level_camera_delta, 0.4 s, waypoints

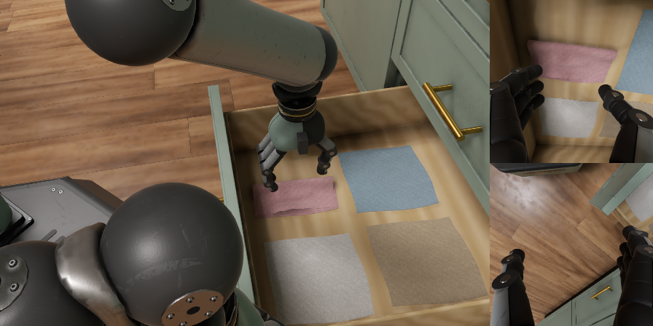R -55 450 133, 0 100 0, 60 0 80, 126, tips 0 -75 145, 23 74 147, 0 74 147, -23 74 147. L 49 639 555, 1 100 0, 99 -1 13, 75, tips 0 47 145, 23 -46 147, 0 -46 147, -23 -46 147. Camera 863, -5 74 67, 100 7 0

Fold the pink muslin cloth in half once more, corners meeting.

R500500500500500500500 L496569530500504500501t500500500i500500500m500500500r500500500
